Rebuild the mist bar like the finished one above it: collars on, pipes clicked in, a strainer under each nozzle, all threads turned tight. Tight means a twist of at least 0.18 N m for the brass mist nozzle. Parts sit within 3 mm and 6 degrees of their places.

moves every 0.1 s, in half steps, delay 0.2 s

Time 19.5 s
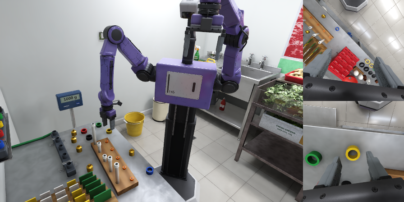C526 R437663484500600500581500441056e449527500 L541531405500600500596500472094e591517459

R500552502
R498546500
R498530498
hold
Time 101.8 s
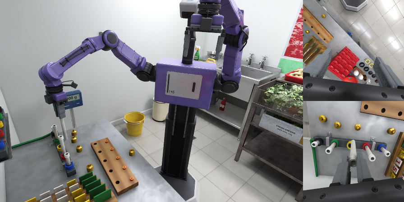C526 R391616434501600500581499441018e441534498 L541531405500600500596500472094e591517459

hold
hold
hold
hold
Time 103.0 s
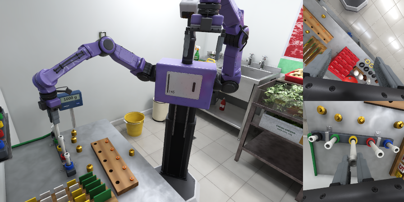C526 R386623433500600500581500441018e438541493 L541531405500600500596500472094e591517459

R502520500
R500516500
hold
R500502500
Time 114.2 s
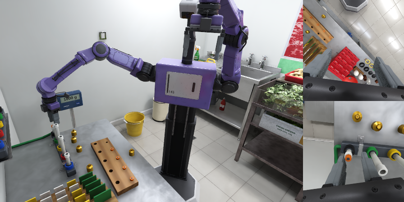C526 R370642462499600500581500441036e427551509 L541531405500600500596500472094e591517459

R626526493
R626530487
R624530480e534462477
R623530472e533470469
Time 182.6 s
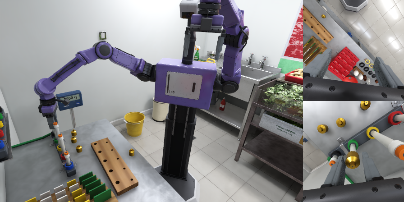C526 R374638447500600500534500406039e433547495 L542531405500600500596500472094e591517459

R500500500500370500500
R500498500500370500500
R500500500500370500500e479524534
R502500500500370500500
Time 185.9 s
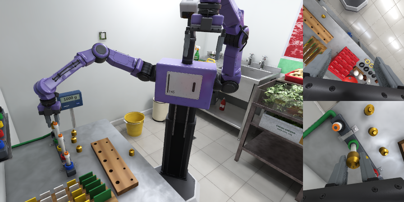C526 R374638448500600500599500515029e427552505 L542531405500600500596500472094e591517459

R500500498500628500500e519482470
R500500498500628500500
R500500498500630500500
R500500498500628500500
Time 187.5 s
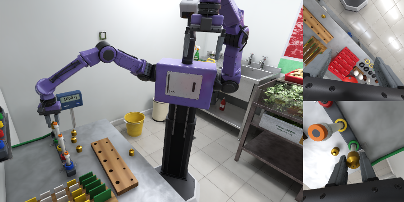C526 R374639448500600500402500478029e441546482 L541531405500600500596500472094e591517459

hold
hold
hold
R500498500500502500521
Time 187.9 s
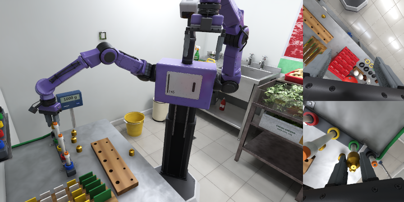C526 R374639448500600500401500516029e443547479 L541531405500600500596500472094e591517459

hold
hold
hold
R500496500
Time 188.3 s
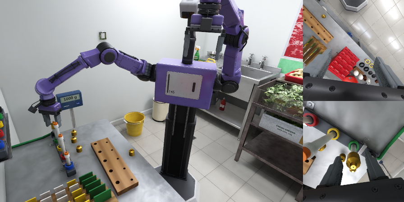C526 R374639447500600500401500517050e443547479 L542531405500600500596500472094e591517459

R500474500
R504446502500498500500
R520420512500486502500
R541414525500472500500
R565430541500462500500
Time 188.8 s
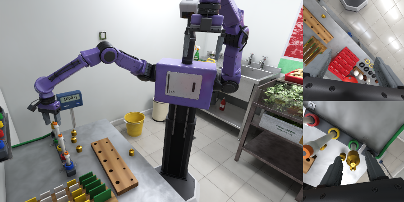C526 R374635447500600500401500517050e444545480 L541531405500600500596500472094e591517459

R579462552502460500500
R575518551502458500500e537446535
R559566539502458500500
R534602523502458498500
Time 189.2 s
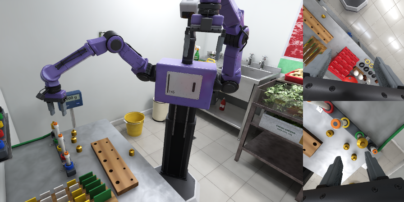C526 R383623453500600499400500498050e452532486 L542531405500600500596500472094e591517459

R516616512500458498500
R506620504500458498500
R502618502500458500500
R502602500500460500500
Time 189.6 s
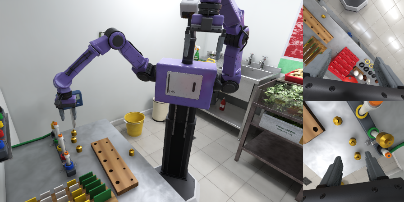C526 R391637458500600500404500473050e451531488 L542531405500600500596500472094e591517459

R502582500500462500500
R502550500500474500500
R500524500500486502500
R500506500
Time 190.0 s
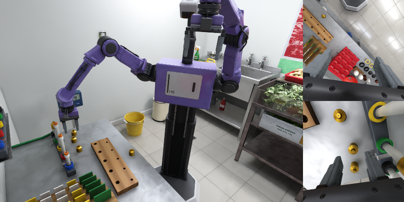C526 R391655458501600500413501451050e443540486 L541531405500600500596500472094e591517459

hold
hold
hold
hold
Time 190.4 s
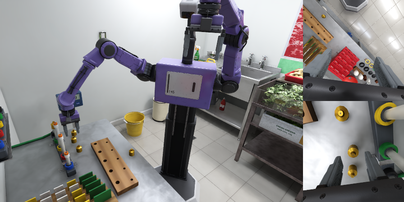C526 R391659459500600500416500445050e442542486 L541531405500600500596500472094e591517459

R500526500
R500552500
R502566500
R500560500
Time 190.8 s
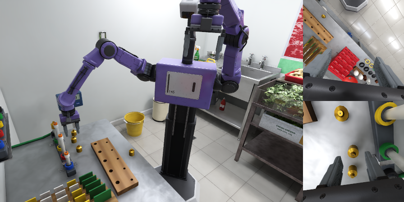C526 R391660459500600500416500445050e442542485 L542531405500600500596500472094e591517459

R500538498498500500500
R500518500
hold
hold
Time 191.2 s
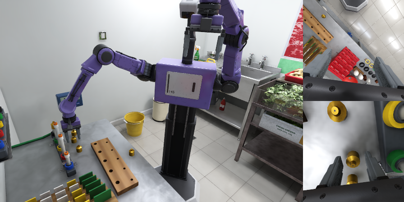C526 R391670458500600500416500445050e438549483 L541531404500600500596500472094e591517459

hold
R500500500500500500475
hold
hold
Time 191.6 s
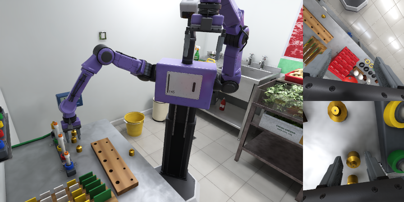C526 R391670459500600500416500445050e438550484 L542531405500600500596500472094e591517459

hold
R502496500500498500500
R502480500500490500495
R500462498500478500500
R500444498500468500500
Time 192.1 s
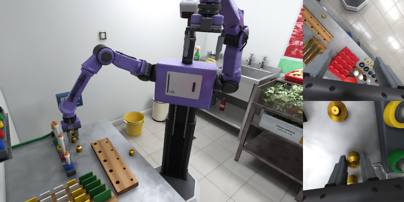C526 R391670459500600500417500445029e438550484 L541531405500600500596500472094e591517459

R500434498500460500500
R500428498502456500500e511458534
R500426496502456500500e511460536
R498426492500456500500e511462534
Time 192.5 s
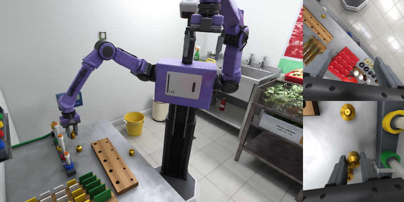C526 R391661458500600499429499430029e440544487 L541531405500600500596500472094e591517459

R498426490500456498500
R498426488500454498500
R498426486500454500500
R498426482500456500500
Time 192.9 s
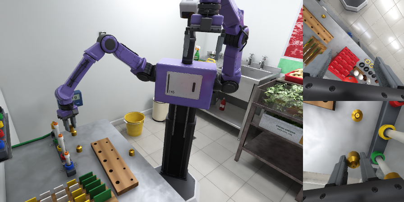C526 R391648457500600500450500413029e442537493 L541531405500600500596500472094e591517459

R496426480500456500500
R496428476500456500500
R495430472500454500500
R493432468500456500500
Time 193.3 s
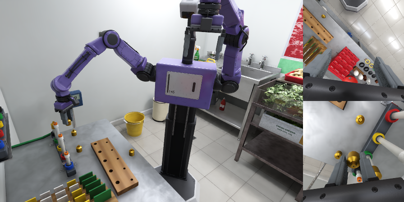C526 R390635454500600500475500403029e444532497 L542531405500600500596500472094e591517459

R493434464500456500500
R491438460502456500500
R491442454500454500500
R489444452500454500500
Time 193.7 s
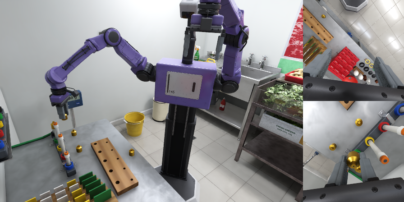C526 R389623448500600500502500400029e444531500 L541531405500600500596500472094e591517459

R489446450500456500500
R489450452500456500500
R491460454500456500500e486524484
R493476460500456500500
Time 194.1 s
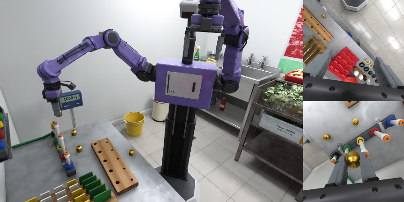C526 R387613440500600500529500404029e443532498 L541531405500600500596500472094e591517459

R493492468500458500500
R496500480500470500500
hold
hold
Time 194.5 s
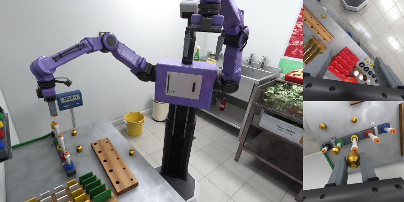C526 R386610433500600501552500415029e441537495 L542531405500600500596500472094e591517459

hold
hold
hold
hold
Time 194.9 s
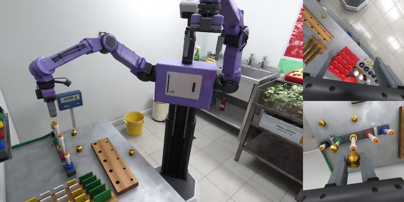C526 R386610433500600500556500417029e440538494 L541531405500600500596500472094e591517459

hold
R502498500
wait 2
R502520502492500512500
R502542504484500524500
R504558506479500532500
R506554506477500532500
